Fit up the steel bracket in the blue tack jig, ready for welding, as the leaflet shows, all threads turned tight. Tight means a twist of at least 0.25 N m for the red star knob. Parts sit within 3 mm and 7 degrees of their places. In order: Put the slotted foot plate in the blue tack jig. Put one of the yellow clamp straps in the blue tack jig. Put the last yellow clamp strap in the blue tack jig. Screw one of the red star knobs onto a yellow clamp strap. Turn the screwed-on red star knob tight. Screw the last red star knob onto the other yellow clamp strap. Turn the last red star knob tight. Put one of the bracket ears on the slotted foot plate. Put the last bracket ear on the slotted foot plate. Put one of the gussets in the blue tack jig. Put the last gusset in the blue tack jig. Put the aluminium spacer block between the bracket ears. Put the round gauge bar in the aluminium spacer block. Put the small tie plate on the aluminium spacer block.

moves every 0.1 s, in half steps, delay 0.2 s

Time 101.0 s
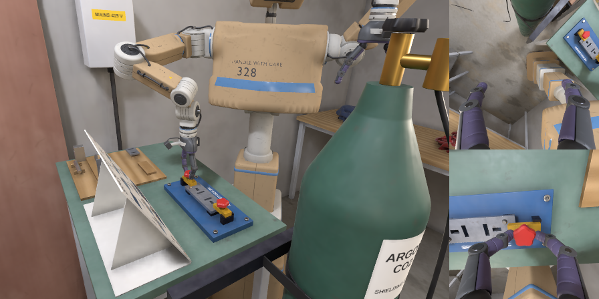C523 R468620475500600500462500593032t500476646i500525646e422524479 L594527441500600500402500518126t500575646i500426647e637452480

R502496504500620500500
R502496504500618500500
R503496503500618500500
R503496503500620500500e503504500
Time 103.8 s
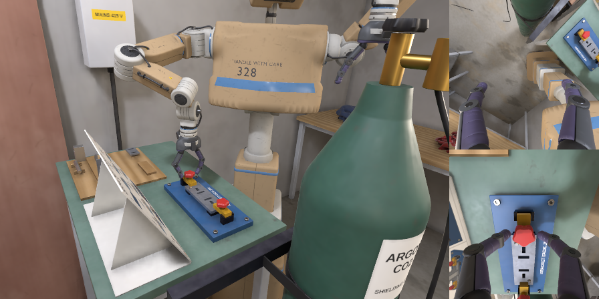C523 R468620476500600500578500562047t500468646i500532647e422525479 L594527441500600500402500518126t500575646i500426647e637452479

R500496500499382501500
R500498500499380501500e508488491
R501498501500382500500
R501498501500380500500
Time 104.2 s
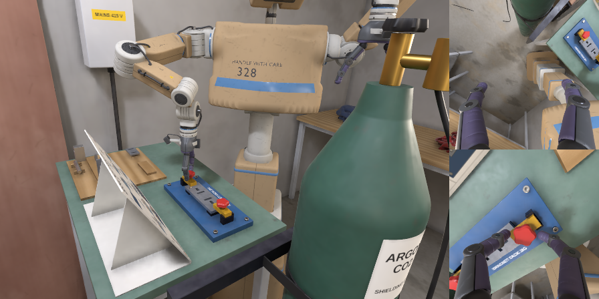C523 R468620475500600500501500600047t500468646i500532647e422523478 L594527441500600500402500518126t500575646i500426647e637452480

R501498501500380500500
R501498501500384500500e508486491
R501498501500384500500
R503496503500380500500
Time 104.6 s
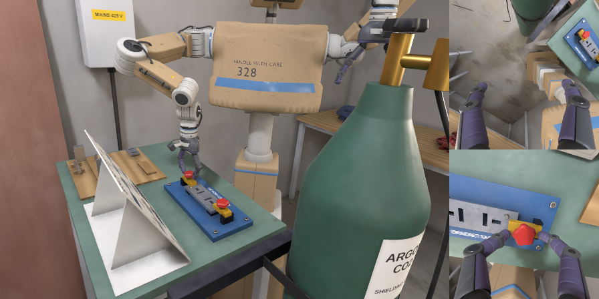C523 R468620475500600500423500564047t500468646i500532647e424521477 L594527441500600500402500518126t500575646i500426647e637452479

R502496504500380500500
R502498504500378500500e499504501
R500498503500382500500
R500498503500388500500t500505500i500495500
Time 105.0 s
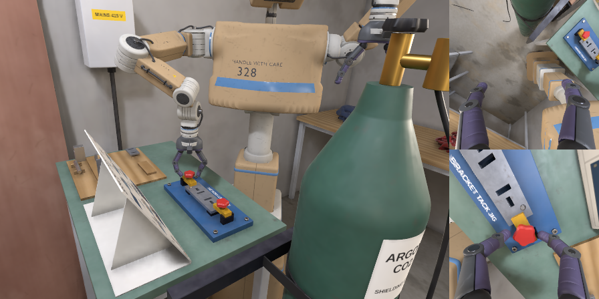C523 R469620475500600500402500481047t500468646i500532647e426518475 L594527441500600500402500518126t500575646i500426647e637452479

R500498503500430500500
R501498501499474499500t500505500i500495500
Rt500505500i500495500
R500498503500500500500t500505500i500495500
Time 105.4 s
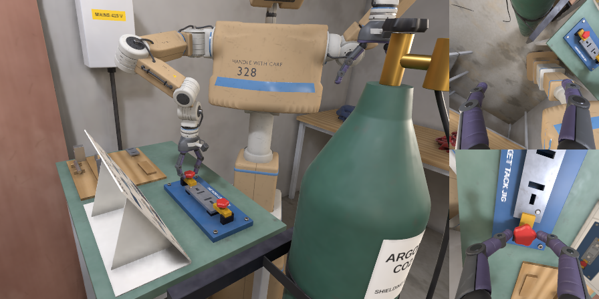C523 R469620475500600500433500426039t500472646i500528647e426518475 L594527441500600500402500518126t500575646i500426647e637452479

Rt500505499i500492498
Rt500514495i500477492
Rt500522491i500467485
Rt500519492i500470487
Rt500519493i500471489
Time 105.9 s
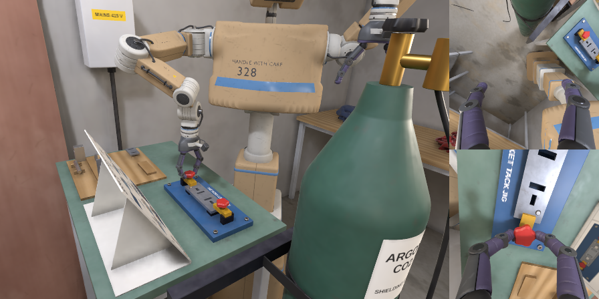C523 R469620475500600500433500426031t500476646i500524646e426518475 L594527441500600500402500518126t500575646i500426647e637452479

Rt500518494i500473490
hold
Rt500517494i500474490
R500496503500508500500t500516494i500475491
R499496501500550500500
R499498501500594500500i500476491
R499498501500614500500
R497496503500618500500e492506506
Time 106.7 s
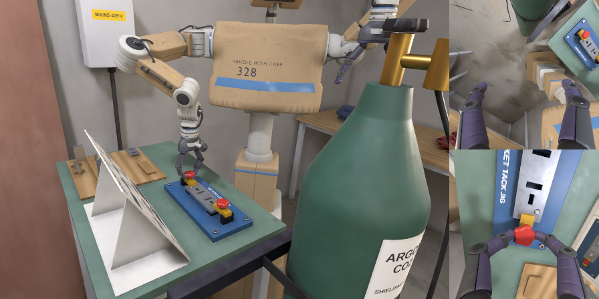C523 R469620475500600500422500437031t500477646i500524646e425519475 L594527441500600500402500518126t500575646i500426647e637452479

R497496503500618500500
R497498503500618500500
R499498504500618500500
R499496504500622500500e496506504
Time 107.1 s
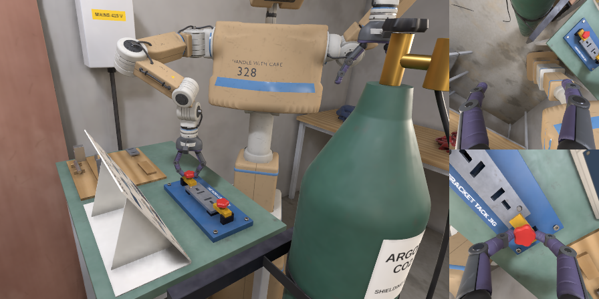C523 R469620475500600500402500518031t500476646i500524646e424521477 L594527441500600500402500518126t500575646i500426647e637452479

R499496504500618500500
R500498506500620500500
R500498506500620500500
R500496506500618500500e496506504
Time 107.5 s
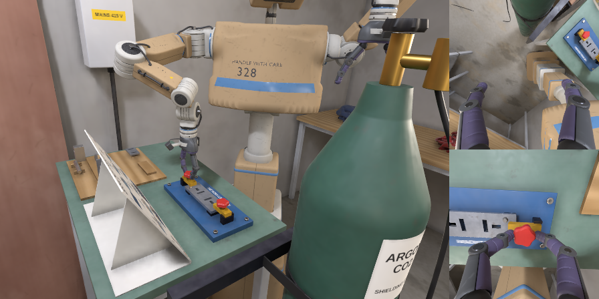C523 R468621475500600500451500587031t500476646i500524646e422523478 L594527441500600500402500518126t500575646i500426647e637452480

R502496504500618500500
R502498504500618500500
R502496504500618500500
R502496504500620500500e501504501
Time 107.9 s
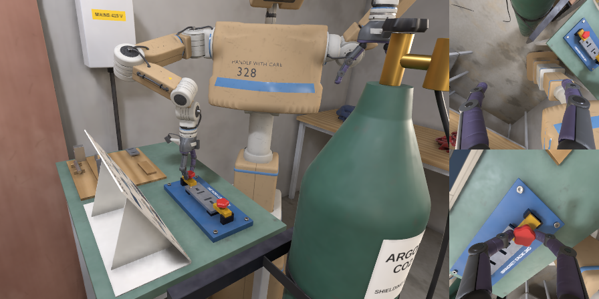C523 R468621475500600500538500592031t500476646i500524646e421526480 L594527441500600500402500518126t500575646i500426647e637452480

R503498503500620500500
R503496503500620500500
R503496503500620500500e501500499
R503498503500618500500e504490493
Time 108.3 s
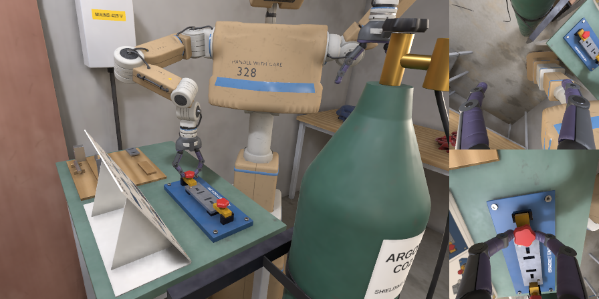C523 R468621476500600500595500530031t500476646i500524646e421527480 L594527441500600500402500518126t500575646i500426647e637452480

R503496503500620500500
R501496501500620500500
R501498501500618500500e499504501
R501496501500614500500t500512496i500481494
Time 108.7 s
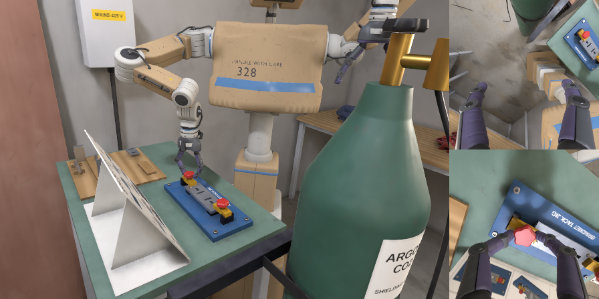C523 R469621476500600500583500444031t500476646i500524646e422527480 L594527441500600500402500518126t500575646i500426647e637452479

R501496501500572500500t500504499i500493499
R501496501500530500500t500499500i500501500
Rt500497500i500503500
R500498503500488500500t500495500i500505500
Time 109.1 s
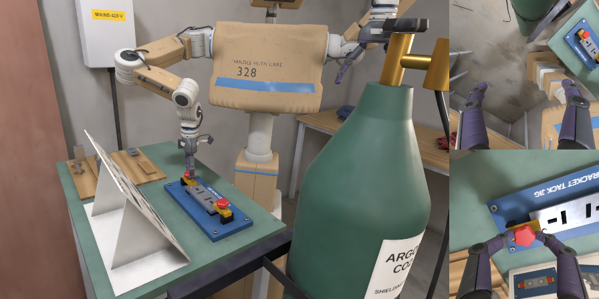C523 R469621476500600500523500403032t500476646i500525646e421529481 L594527441500600500402500518126t500575646i500426647e637452479

R500498503500446500500t500493500i500506500
R499498504499404499500t500495500i500504500
R499498504499384499500t500498500
R497498503499380501500e504488493
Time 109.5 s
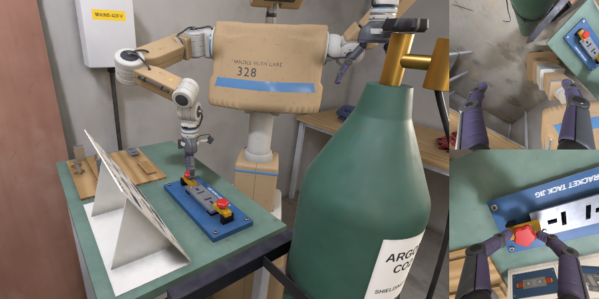C523 R469621476500600500537500407043t500470646i500530647e422529480 L594527441500600500402500518126t500575646i500426647e637452479

R499498501499382501500
R499498501500380500500
R499496501501382501500e501486493
R499496501500380500500
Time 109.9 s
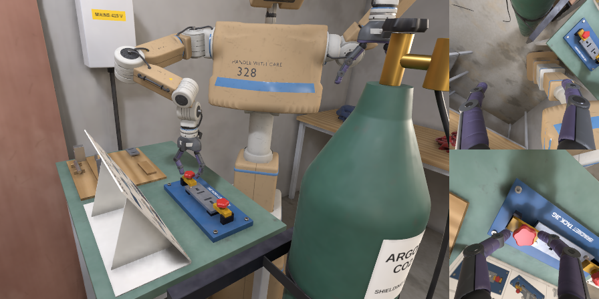C523 R469621476500600499595500468047t500468646i500531647e422527480 L594527441500600500402500518126t500575646i500426647e637452479

R500498500500380500500
R499498501500380500500
R499498501500380500500e507486493
R499498501500380500500
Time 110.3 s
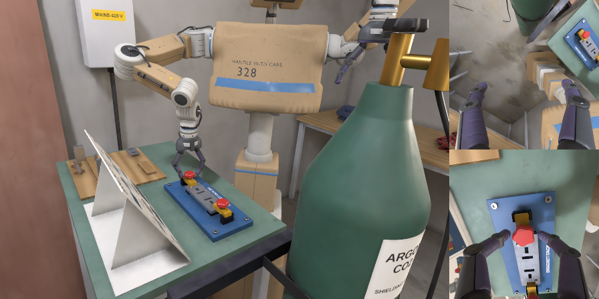C523 R468621476500600500585500553047t500468646i500531647e422525479 L594527441500600500402500518126t500575646i500426647e637452479

R500498500499382501500
R501496501497380500500
R501496501500382500500e508486491
R501498501500382500500
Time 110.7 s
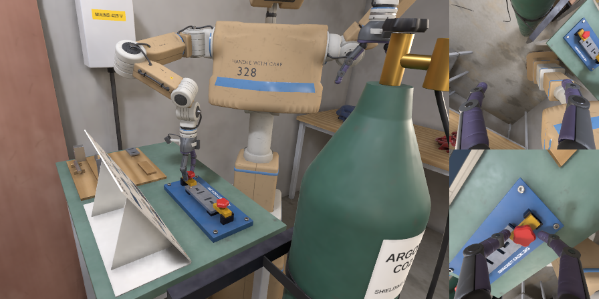C523 R468621475500600500512500599047t500468646i500531647e423522478 L594527441500600500402500518126t500575646i500426647e637452479

R500498500500378500500
R501498501500380500500
R501498501500382500500e508486491
R501498501500382500500
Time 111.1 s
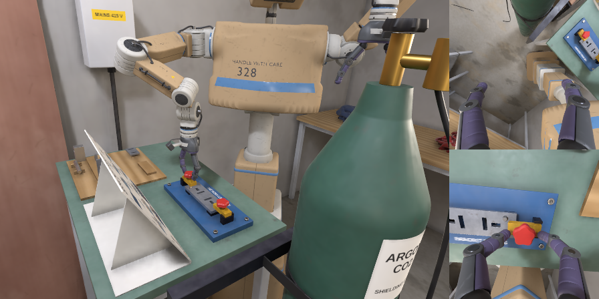C523 R468621475500600500430500572047t500468646i500531647e424520476 L594527441500600500402500518126t500575646i500426647e637452479

R503496503500382500500e499504501
R502496504500380500500
R500498503500382500500
R500498503500390500500t500505500i500495500
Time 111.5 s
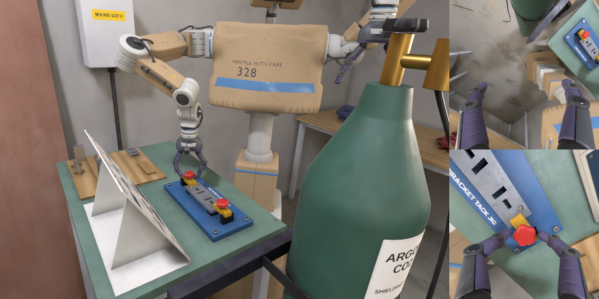C523 R469621475500600500400500491047t500468646i500531647e425519475 L594527441500600500402500518126t500575646i500426647e637452479

R500498503500432500500
R500498503500476500500t500505500i500495500
Rt500505500i500495500
Rt500501500i500498500
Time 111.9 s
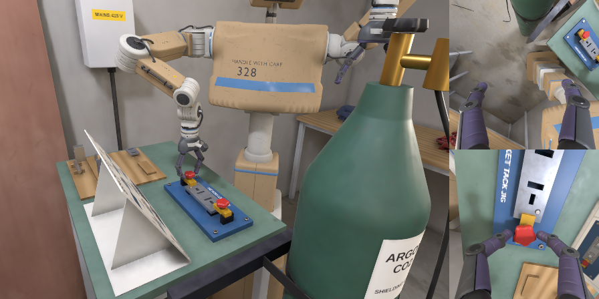C523 R469621475500600500432500427040t500472646i500528647e426518475 L594527441500600500402500518126t500575646i500426647e637452479

Rt500508498i500487496
Rt500518493i500472489
Rt500525490i500463483
Rt500523490i500465484
Rt500523491
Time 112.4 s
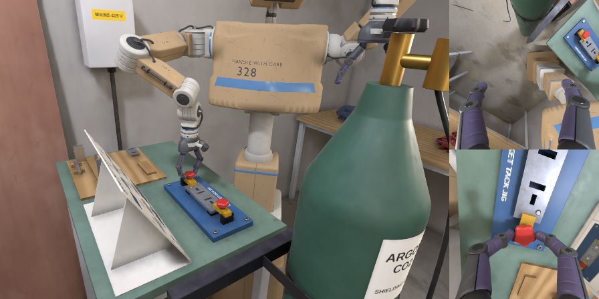C523 R469621475500600500433500426033t500476646i500525646e426518475 L594527441500600500402500518126t500575646i500426647e637452479

Rt500522492i500467486
Rt500521492i500468486
Ri500468487
R500496503499508499500t500524490i500464483
R500496503499548499500t500527488i500459479
R500498500500592500500t500528487i500458478
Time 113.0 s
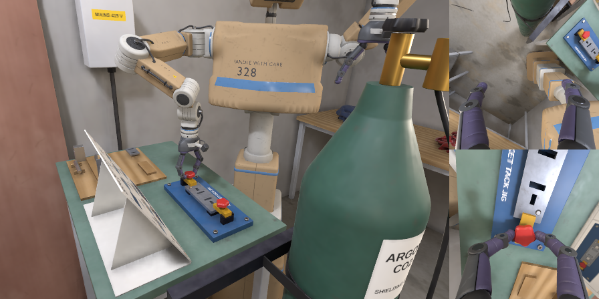C523 R469621475500600500433500426032t500476645i500525646e426518475 L594527441500600500402500518126t500575646i500426647e637452479

R499498501500616500500e497506503
R499496501500622500500
R499496501500620500500
R499496501500620500500
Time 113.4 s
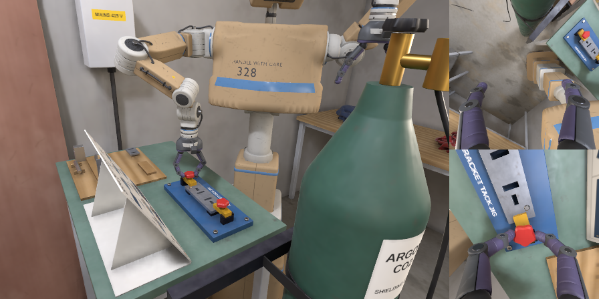C523 R469621475500600500401500484031t500477645i500524646e425520476 L594527441500600500402500518126t500575646i500426647e637452479

R499496504500618500500
R499496504500618500500e496504504
R499496504500618500500
R499496504500620500500
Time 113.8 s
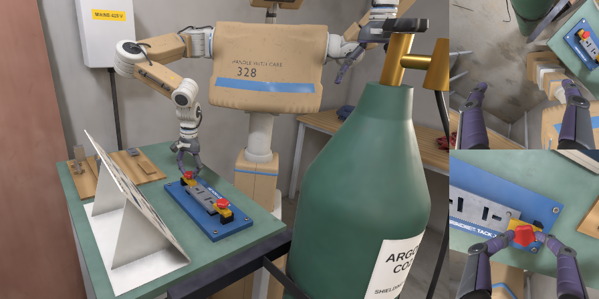C523 R468621475500600500426500567031t500477645i500524646e423522477 L594527441500600500402500518126t500575646i500426647e637452480

R499496504500618500500
R500496506500620500500
R500496506500618500500e500506503
R500498506500620500500
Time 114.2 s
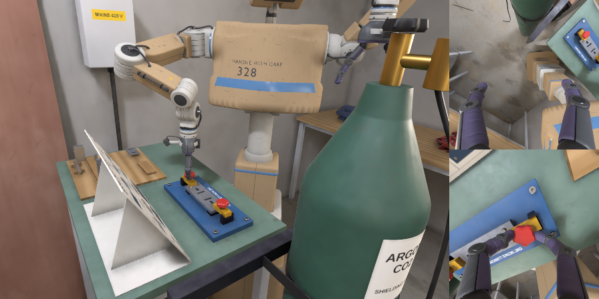C523 R468621475500600500505500600031t500477645i500524646e422524479 L594527441500600500402500518126t500575646i500426647e637452479

R502496504500618500500
R502496504500622500500
R502498504500620500500
R502496504500620500500e499504501
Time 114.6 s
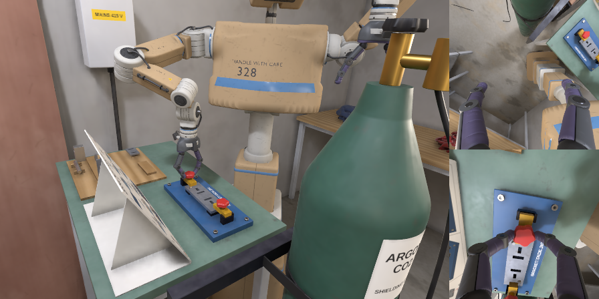C523 R468621476500600500581500559031t500477645i500524646e421527480 L594527441500600500402500518126t500575646i500426647e637452479

R502496504500618500500
R503496503500620500500e504496496
R503496503500620500500e504490493
R503496503500620500500
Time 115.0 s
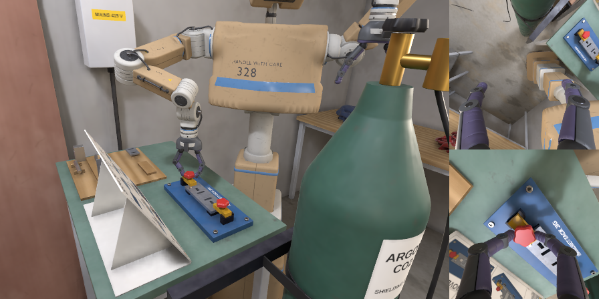C523 R468621476500600500597500475031t500477645i500524646e421528481 L594527441500600500402500518126t500575646i500426647e637452480

R503496503500620500500
R501496501500614500500e499504501
R501496501500574500500
hold
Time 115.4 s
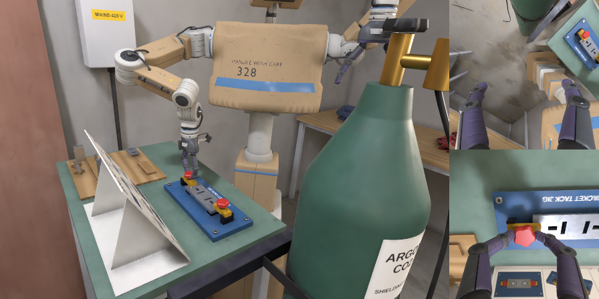C523 R469621476500600500542500409030t500477645i500524646e422529480 L594527441500600500402500518126t500575646i500426647e637452479

hold
hold
Rt500515495i500477492
R500494503t500499500i500499500
Rt500498500i500502500
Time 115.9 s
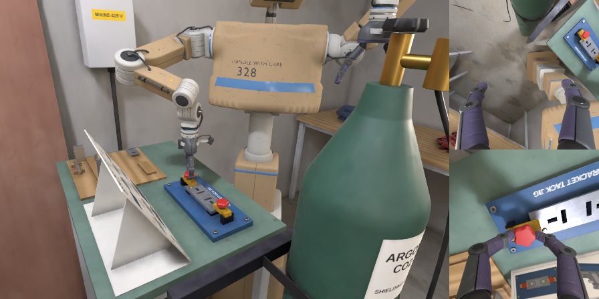C523 R469621476500600500524500403030t500477645i500524646e422529480 L594527441500600500402500518126t500575646i500426647e637452479

R499492501t500496500i500503500
R499484501t500494500i500505500
R497476503t500494501i500506500e498474493
R487460502500492500500i500504500e491450495
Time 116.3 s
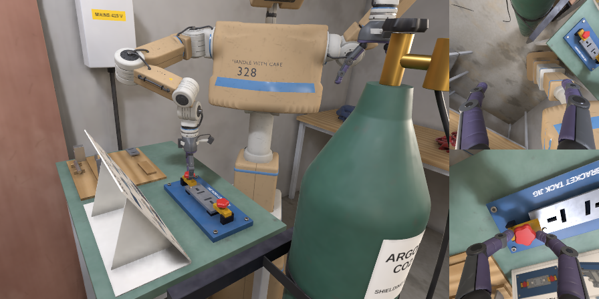C523 R469620476500600500522500403038t500473645i500528647e422528480 L594527441500600500402500518126t500575646i500426647e637452479

R470448502500478500500t500494500i500505500
R441458505500456500500t500491500i500508500
R414476507500436500500t500493500
R400484507500426500500
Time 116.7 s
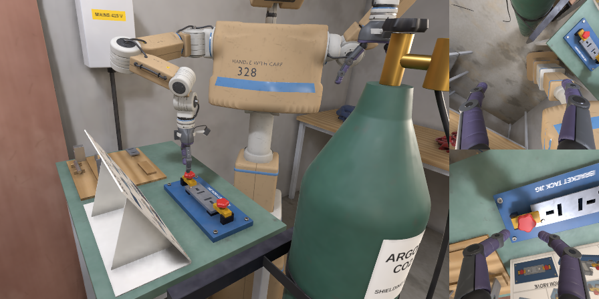C523 R464611476500600499533500406051t500466646i500533647e419520481 L594527441500600500402500518126t500575646i500426647e637452479

R397486507500424500500
R398486506501424501500
R398486506500422503500
R401486506499424501500
